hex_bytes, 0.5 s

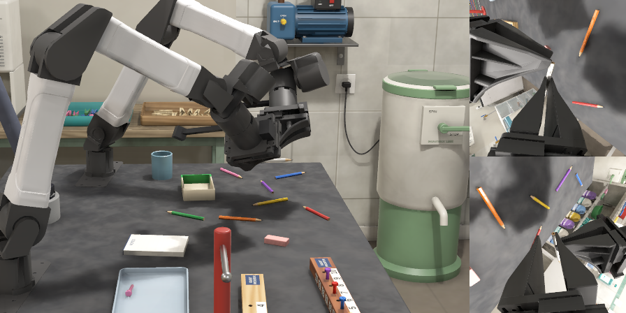R 26 424 1437, 41 65 64, 4 -72 70, 22. L 59 419 1456, 1 64 -76, 18 75 64, 5. Camera 540, 0 28 96, 100 -1 0

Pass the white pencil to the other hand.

7EA84E8607BB7E87EEB4B800800800800800800FD3
